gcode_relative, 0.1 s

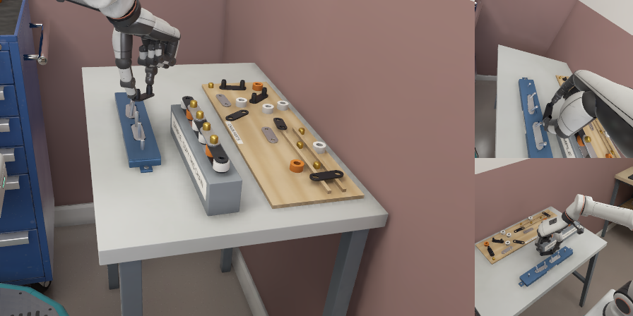R 494 92 966, 3 7 -100, 64 76 7, 30, tips 22 31 176, 21 101 178, 9 64 89, -14 61 80, -31 59 72. Base. Camera 373 -928 1392, 28 81 -51, 96 -28 8

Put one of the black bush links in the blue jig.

G91 G1 X1.1 Y-1.8 Z0.5 A-0.1 B0.0 C-6.1 S14.8
